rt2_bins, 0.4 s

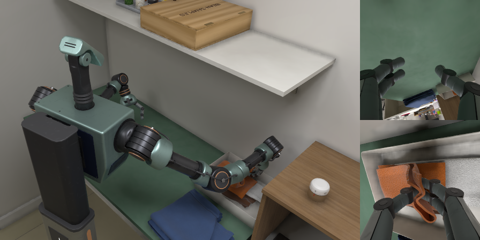R 561 -500 107, 17 34 -92, -26 -89 -37, 0, tips 0 -9 147, 12 6 147, -12 6 147. L 584 186 122, -11 -50 -86, 73 -62 27, 51, tips 0 34 145, 12 -33 147, -12 -34 147. Base. Camera -666 -780 1243, 71 39 -58, 51 -86 4

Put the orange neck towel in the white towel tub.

0 127 123 124 124 129 128 255 128 128 128 128 128 128 128 128 128 128 128 128 128 128 128 152 128 128 128 128 128 128 128 128 128 128 128 128
